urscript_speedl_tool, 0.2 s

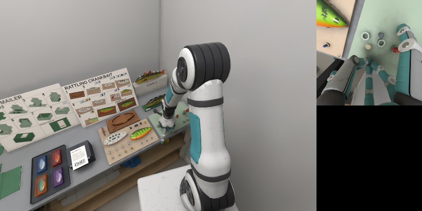R 59 789 476, 0 100 0, 100 0 -2, 5, tips 0 -10 146, 96 -31 141, 6 8 146, -7 9 146, -95 -31 142. Base. Camera 814, 0 76 65, 100 0 0

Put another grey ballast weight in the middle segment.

speedl(in_tool([0.095, -0.016, -0.100, 0.02, 0.00, 0.39]), a=5)
rq_move(255)
set_thumb([0.000, 0.000, 0.000])
set_index([-0.011, 0.004, 0.007])
set_middle([0.000, 0.000, 0.000])
set_ring([0.000, 0.000, 0.000])
set_little([0.016, 0.005, 0.009])
set_base([0.000, 0.000, 0.00])
